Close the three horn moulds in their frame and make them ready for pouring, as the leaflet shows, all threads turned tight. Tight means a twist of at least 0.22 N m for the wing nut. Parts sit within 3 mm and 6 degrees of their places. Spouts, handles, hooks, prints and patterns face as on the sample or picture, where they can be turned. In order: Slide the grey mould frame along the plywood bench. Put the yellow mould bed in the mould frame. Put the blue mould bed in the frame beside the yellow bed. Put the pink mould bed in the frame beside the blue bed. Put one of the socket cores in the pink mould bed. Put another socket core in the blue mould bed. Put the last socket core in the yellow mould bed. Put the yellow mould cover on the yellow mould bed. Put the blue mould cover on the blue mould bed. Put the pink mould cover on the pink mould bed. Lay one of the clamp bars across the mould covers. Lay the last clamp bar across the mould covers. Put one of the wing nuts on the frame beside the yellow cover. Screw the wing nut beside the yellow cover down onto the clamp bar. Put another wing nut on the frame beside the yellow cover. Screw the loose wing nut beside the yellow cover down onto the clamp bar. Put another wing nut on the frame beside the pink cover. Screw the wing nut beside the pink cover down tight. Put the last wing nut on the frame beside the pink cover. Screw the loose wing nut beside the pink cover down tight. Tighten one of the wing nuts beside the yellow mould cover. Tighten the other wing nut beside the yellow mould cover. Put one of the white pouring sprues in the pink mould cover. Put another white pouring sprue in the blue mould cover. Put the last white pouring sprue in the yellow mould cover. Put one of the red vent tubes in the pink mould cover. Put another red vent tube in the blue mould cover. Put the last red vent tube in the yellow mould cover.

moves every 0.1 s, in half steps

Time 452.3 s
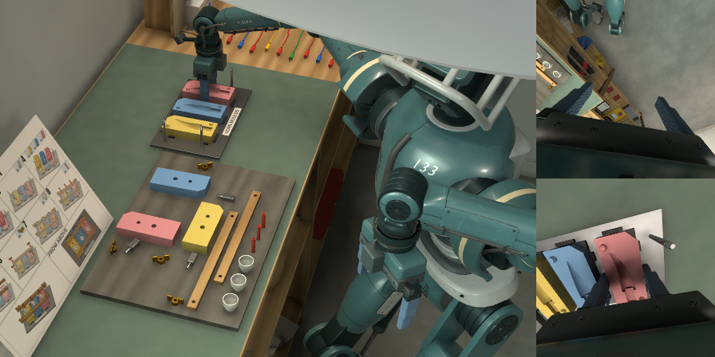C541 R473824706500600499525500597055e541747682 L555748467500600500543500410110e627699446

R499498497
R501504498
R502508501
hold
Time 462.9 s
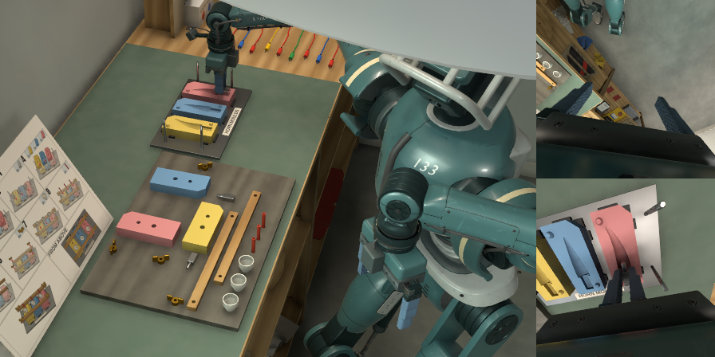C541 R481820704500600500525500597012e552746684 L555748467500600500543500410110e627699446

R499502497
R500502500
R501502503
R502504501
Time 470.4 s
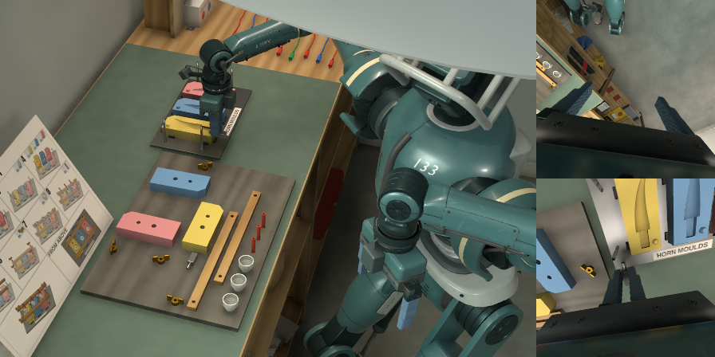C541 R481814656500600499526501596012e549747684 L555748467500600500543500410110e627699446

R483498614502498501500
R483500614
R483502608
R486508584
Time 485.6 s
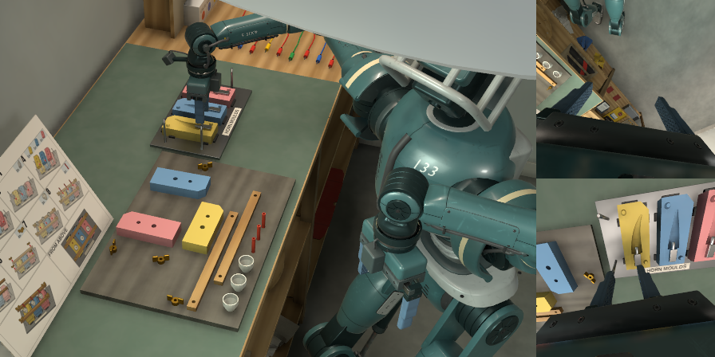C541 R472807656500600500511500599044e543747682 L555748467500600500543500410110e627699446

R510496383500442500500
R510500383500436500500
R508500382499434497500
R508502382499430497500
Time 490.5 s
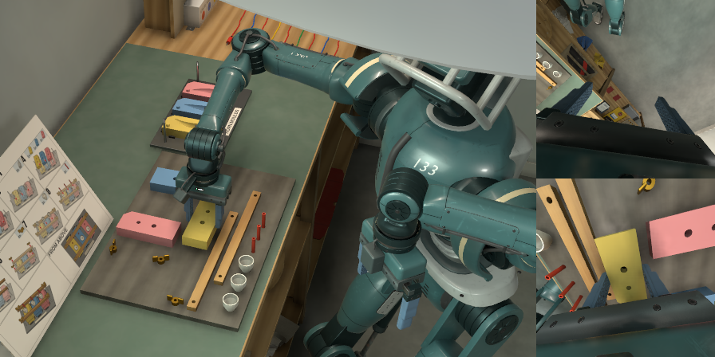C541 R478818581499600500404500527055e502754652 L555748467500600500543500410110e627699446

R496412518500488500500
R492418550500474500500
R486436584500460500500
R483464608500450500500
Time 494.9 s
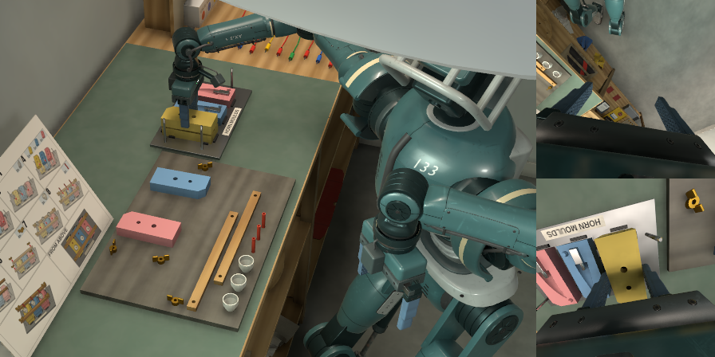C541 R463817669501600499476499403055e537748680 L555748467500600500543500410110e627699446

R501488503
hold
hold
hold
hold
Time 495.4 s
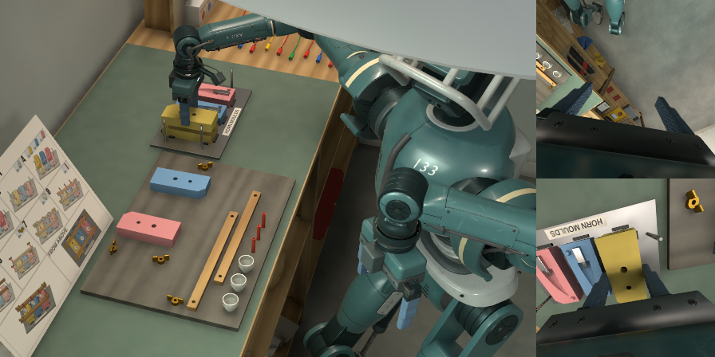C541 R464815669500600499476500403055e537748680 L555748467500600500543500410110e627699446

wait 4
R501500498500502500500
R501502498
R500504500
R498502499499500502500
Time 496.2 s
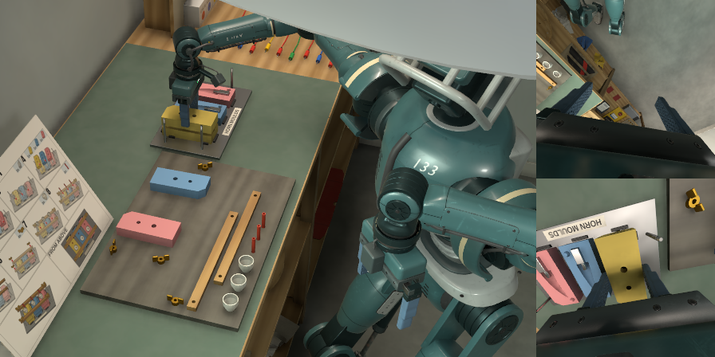C541 R464816669500600499475500403055e537748680 L555748467500600500543500410110e627699446

R499500497
hold
R503500499
R504500501
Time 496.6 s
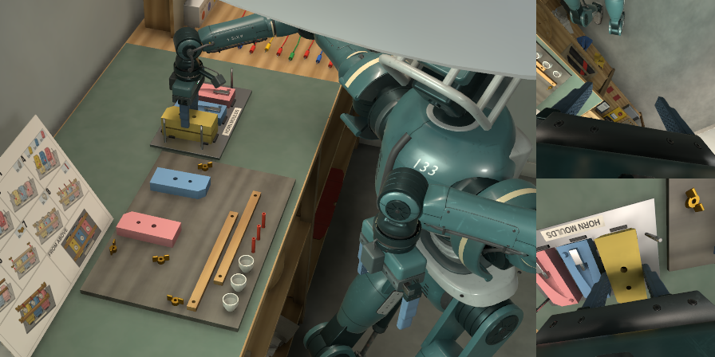C541 R464817668500600499475499403055e537748680 L555748467500600500543500410110e627699446

R503498503
hold
R499498502
R497498501
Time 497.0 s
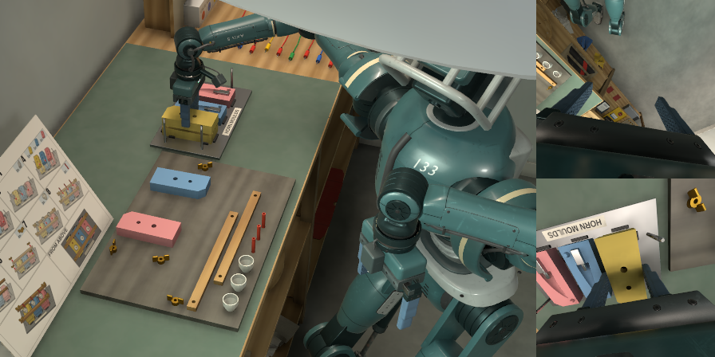C541 R464817669500600499475499403055e537748680 L555748467500600500543500410110e627699446

R496498499
hold
R501500498
R501504498
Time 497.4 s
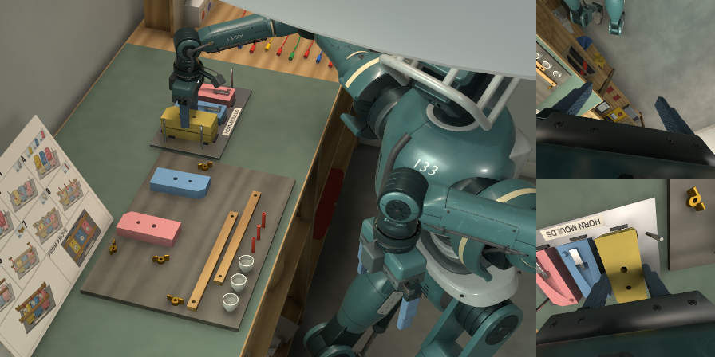C541 R463817669500600499475499403055e537748680 L555748467500600500543500410110e627699446

R502508501
hold
hold
R500502500500500500510
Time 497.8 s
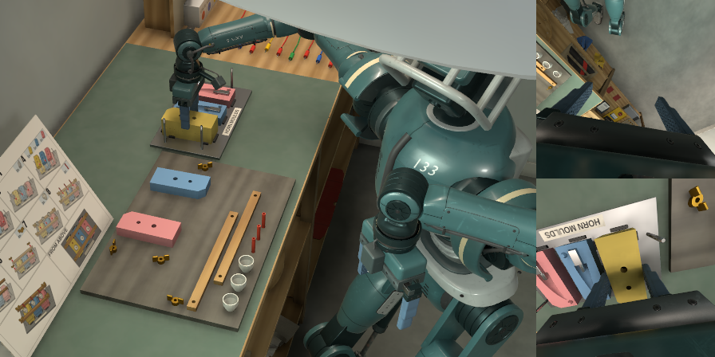C541 R464818669500600499475499403056e537748680 L555748467500600500543500410110e627699446

R500502500500500500507
hold
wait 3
R500496500
R500490500
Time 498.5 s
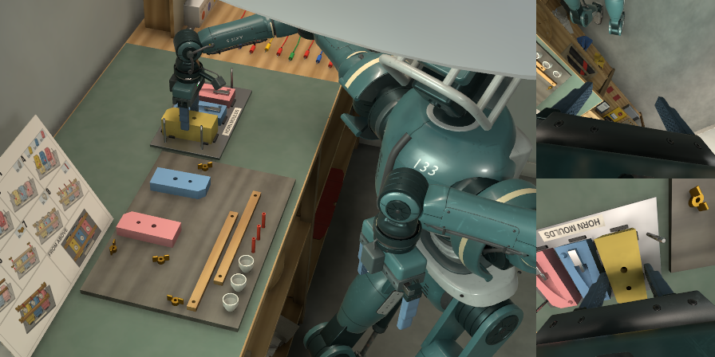C541 R464818669500600499475499403062e537748680 L555748467500600500543500410110e627699446

R501478498
R499470489500500500507
R498472455
R496478417
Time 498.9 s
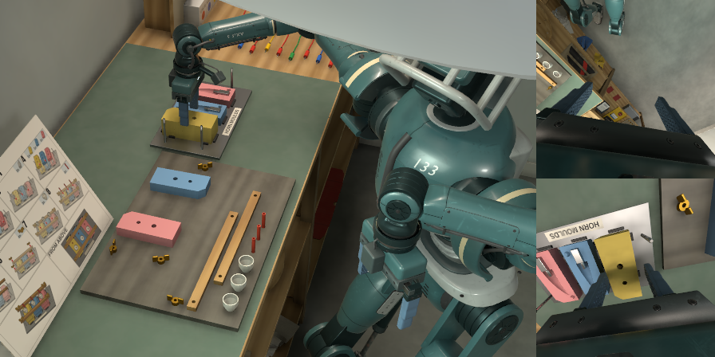C541 R463812665500600499475499403062e537748680 L555748467500600500543500410110e627699446

R496488393500498500500
R498498387
R498504387501498498500
R496504387
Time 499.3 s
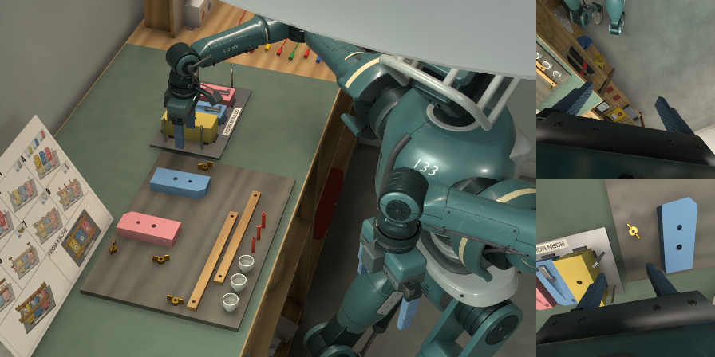C541 R463811641500600500476500403069e529749676 L555748467500600500543500410110e627699446

R495508389500498500500
R497512398e447500463 Le498500499
R498518423498498499500
R499524453
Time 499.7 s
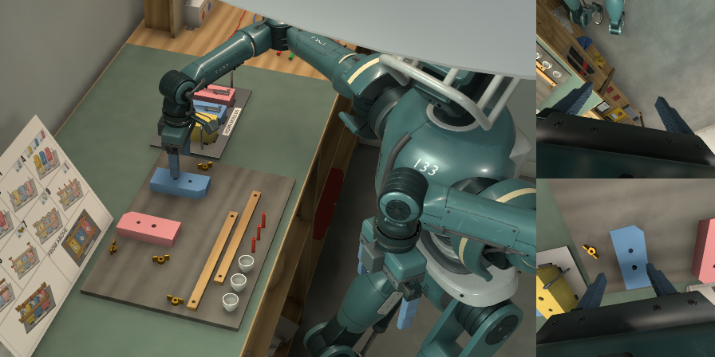C541 R462814619500600500478500403069e517750669 L555748467500600500543500410110e627699446

R501526479
R500516494
R500506500
hold
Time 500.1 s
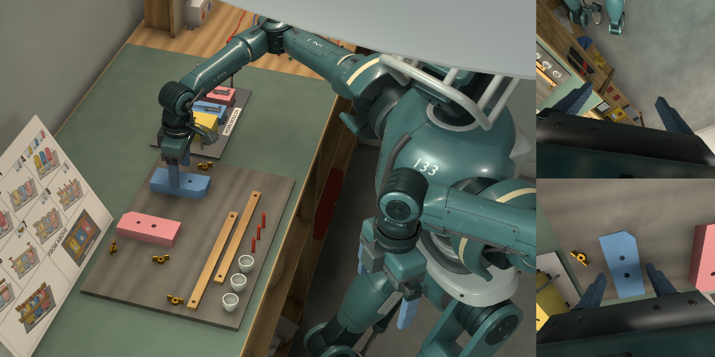C541 R462817616500600500478500402069e516750667 L555748467500600500543500410110e627699446

hold
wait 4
R500508500
R500516500502500501500
R500528500
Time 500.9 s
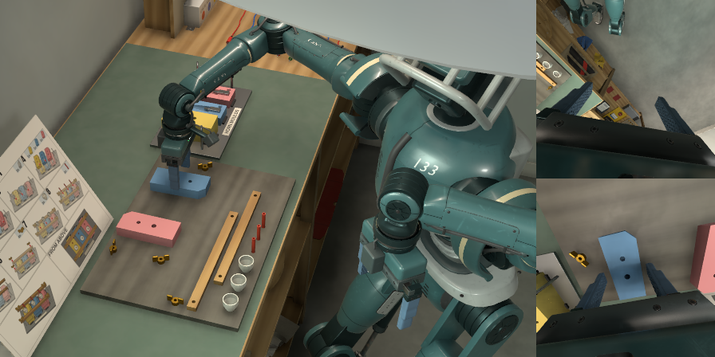C541 R462819616500600500478500402069e516751667 L555748467500600500543500410110e627699446

R498532499
R500526500
R500514500
R500506500
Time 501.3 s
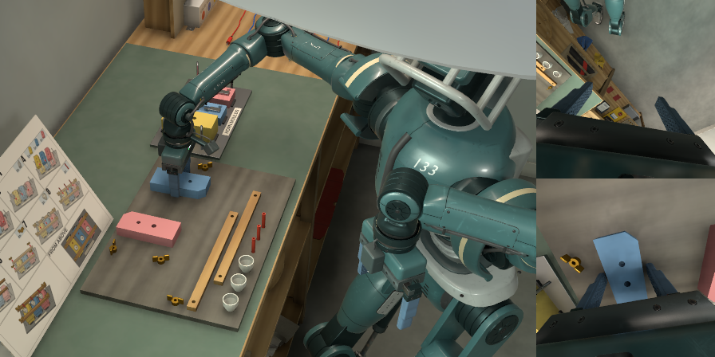C541 R462825616500600500478500403069e515752667 L555748467500600500543500410110e627699446

hold
hold
R500500500500500500460
R500498500500500500460
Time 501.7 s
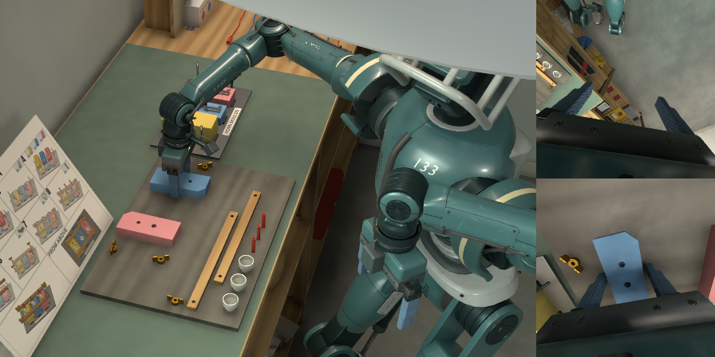C541 R462825616500600501478500402064e515752667 L555748467500600500543500410110e627699446

R500498500500500500460
R500500500500500500460
R500500500500500500490
R500500500500500500490
R500500500500500500490
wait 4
R500496500
R500486500
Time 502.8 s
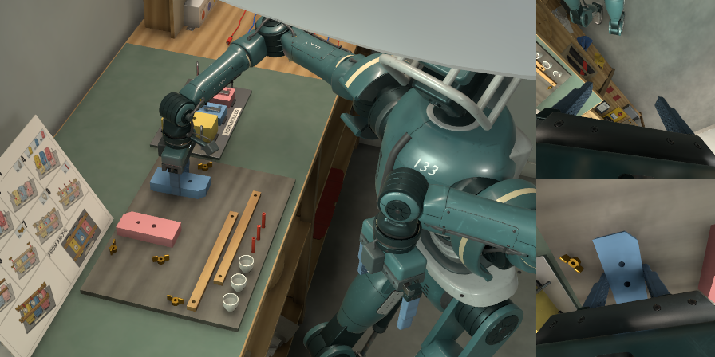C541 R462825616500600501478501402056e515752667 L555748467500600500543500410110e627699446

R500466500
R500444506500508500500
R502422526500542500500
R505414548500576500500
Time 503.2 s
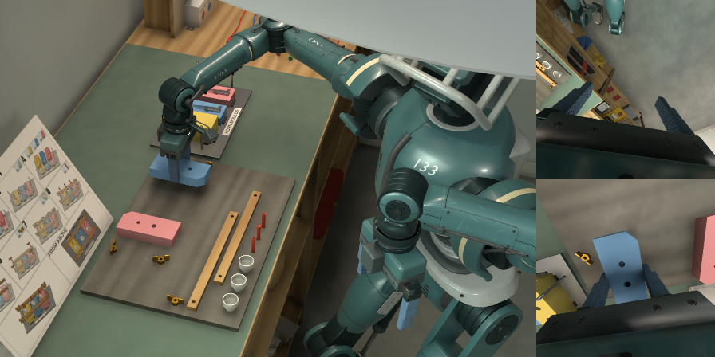C541 R462813619500600501464501407056e518750669 L555748467500600500543500410110e627699446

R507436568498592499500
R507464578498596499500
R506484582500598500500
R507494578502598501500
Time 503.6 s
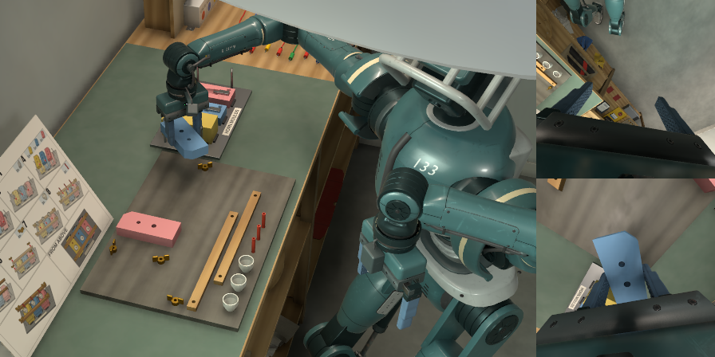C541 R464804635500600500411500454056e527748675 L555748467500600500543500410110e627699446

R508498577502598501500
R508500577500598500500
R506498576500596500500
R505498573500596500500e529502514
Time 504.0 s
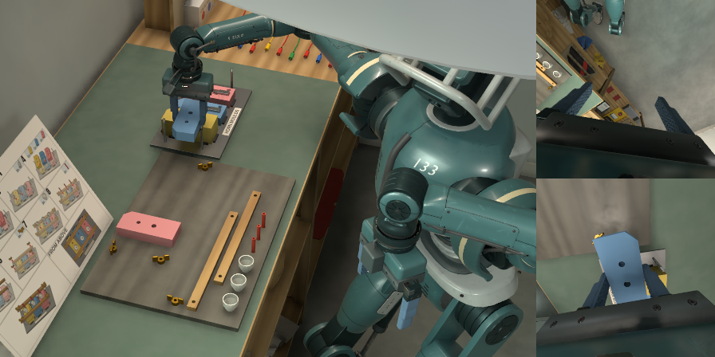C541 R465804652500600500404500527056e535748680 L555748467500600500543500410110e627699446

R507498574500598500500e525504513
R508498577502598501500e525502513
R507498580502598501500e522500510
R508502583500598500500e518500508
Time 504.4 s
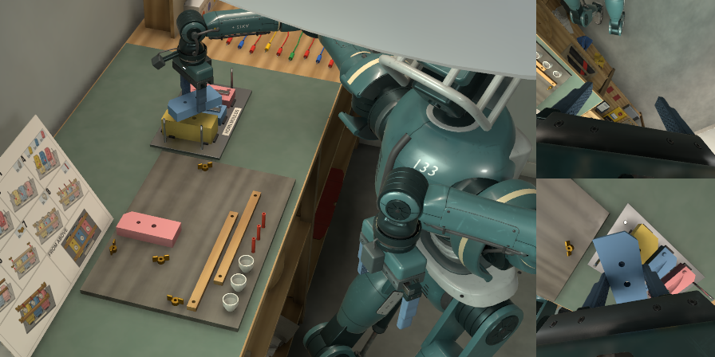C541 R467804669500600500448500585056e541748682 L555748467500600500543500410110e627699446

R507516585500598500500e515500507
R508530583502594501500e509500505
R506542559502574501500e503500503
R504548533500552500500e497500501
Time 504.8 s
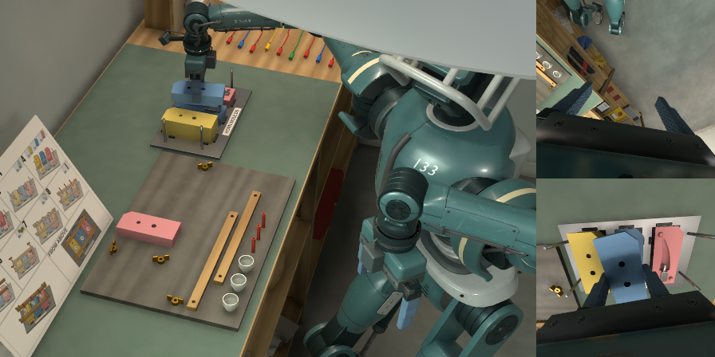C541 R468810686500600500514500599056e543748682 L555748467500600500543500410110e627699446

R502536511500526500500e496500501
R501520503e498500499
Re498500499
hold
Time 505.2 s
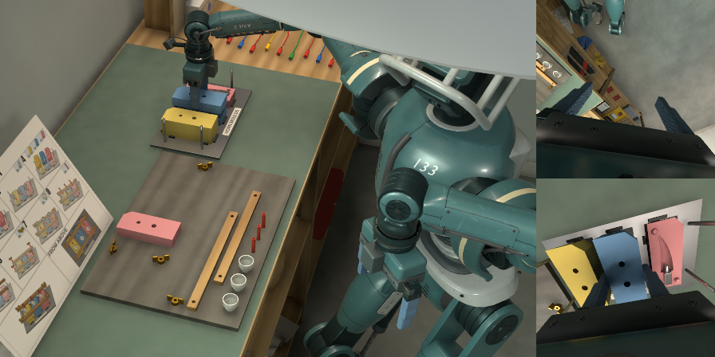C541 R469816688500600500525500597056e542748682 L555748467500600500543500410110e627699446

R498498499500500500500
hold
hold
R501496498
hold
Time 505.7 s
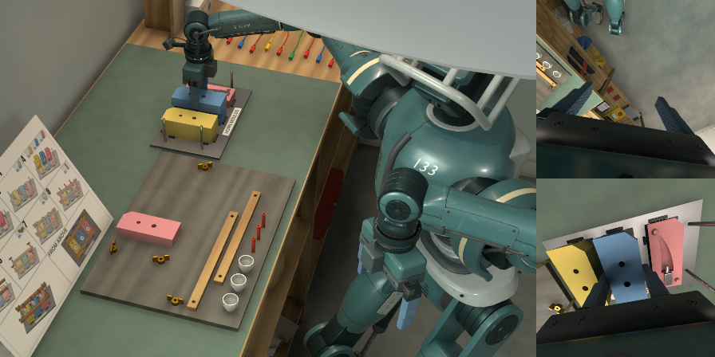C541 R468816687500600500525500597056e542748682 L555748467500600500543500410110e627699446

hold
R500498500
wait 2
R500502500
R500504500
R500504500
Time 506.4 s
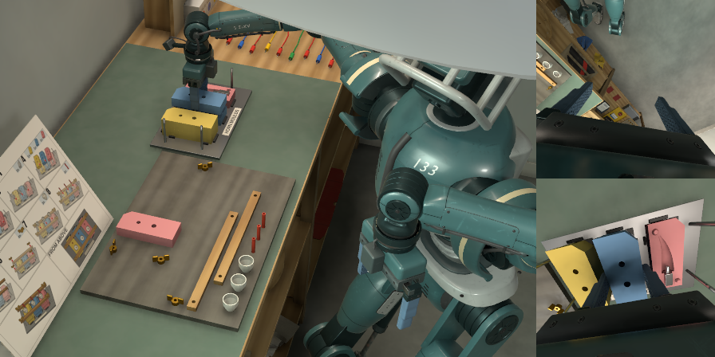C541 R468817687500600500525500597056e542748682 L555748467500600500543500410110e627699446

R500504500
R502502501
R502500501
R500500500
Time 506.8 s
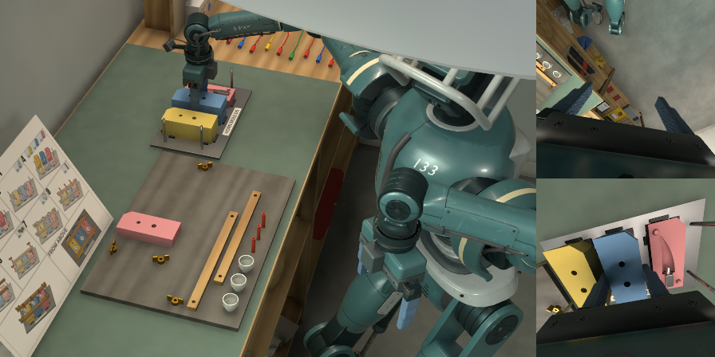C541 R468818688500600500525500597056e542748682 L555748467500600500543500410110e627699446

R499500497
R500500500
R502502501
R502504501
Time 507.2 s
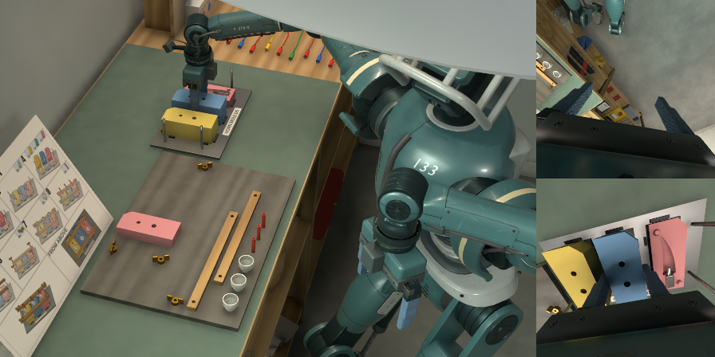C541 R468818688500600500525500597056e542748682 L555748467500600500543500410110e627699446

R500506500
R500504500
hold
R500500500
hold
R500502500500500500510
